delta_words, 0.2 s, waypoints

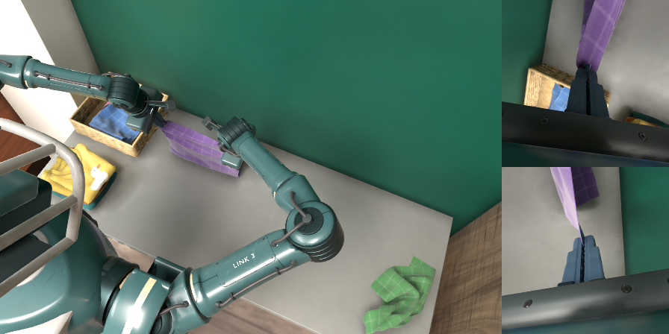R 18 940 559, 9 94 33, 35 -34 87, 2. L -208 943 654, 22 94 27, -31 33 -89, 2. Base. Camera 1911, 4 88 48, 100 -5 0

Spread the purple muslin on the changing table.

R left 12 down 29 near 29 tipaway 0 close 2 L left 11 down 28 near 27 cw 3 tipleft 1 close 2
